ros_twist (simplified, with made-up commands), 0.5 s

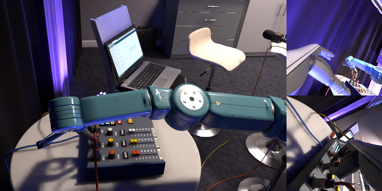R 576 -465 1007, -42 -4 -91, -10 -99 9, 3, tips 10 35 122, 16 61 127, 7 45 62. L 407 76 1128, 0 -99 -13, -91 6 -41, 96, tips 15 12 123, 21 -106 124, 4 -106 125. Camera 688 124 1533, -34 -77 -54, -93 36 8

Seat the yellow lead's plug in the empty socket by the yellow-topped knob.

right_twist: {linear: {x: 0.000, y: 0.007, z: -0.010}, angular: {x: -0.10, y: -0.01, z: -0.09}}
right_gripper: {position: 0.000}
right_thumb: {thumb_x: 0.002, thumb_y: 0.004, thumb_z: -0.002}
right_index: {index_x: 0.001, index_y: -0.006, index_z: -0.002}
right_middle: {middle_x: 0.000, middle_y: 0.000, middle_z: 0.000}
left_twist: {linear: {x: 0.000, y: 0.000, z: 0.000}, angular: {x: 0.00, y: 0.00, z: 0.00}}
left_gripper: {position: 0.096}
left_thumb: {thumb_x: 0.000, thumb_y: 0.000, thumb_z: 0.000}
left_index: {index_x: 0.000, index_y: 0.000, index_z: 0.000}
left_middle: {middle_x: 0.000, middle_y: 0.000, middle_z: 0.000}
